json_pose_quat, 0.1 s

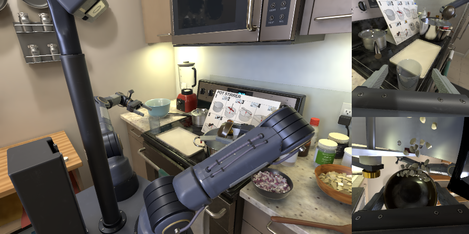R 491 -54 202, -28 96 1, -93 -27 -24, 97. L 474 555 151, 43 -82 -37, -89 -46 0, 97. Base. Camera -145 -499 585, 59 71 -37, 75 -65 -5
{"right": {"position": [0.491, -0.054, 0.202], "rotation": [0.492, -0.610, 0.348, 0.514], "gripper": 0.097}, "left": {"position": [0.474, 0.555, 0.151], "rotation": [0.289, 0.709, -0.429, 0.479], "gripper": 0.097}, "base": [0.000, 0.000, 0.000]}

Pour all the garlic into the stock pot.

{"right": {"position": [0.493, -0.056, 0.206], "rotation": [0.504, -0.590, 0.341, 0.531], "gripper": 0.087}}
